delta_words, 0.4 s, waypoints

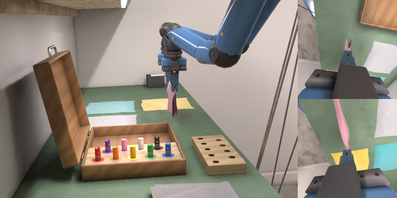R 82 284 1642, 0 100 1, -100 0 -6, 2. L 92 285 1442, 0 100 0, -100 0 -5, 2. Base. Camera 449, -1 22 98, 100 4 0

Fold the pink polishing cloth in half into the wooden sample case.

R left 1 up 10 tipaway 0 open 1 L up 9 tipaway 0 close 2 B500500500
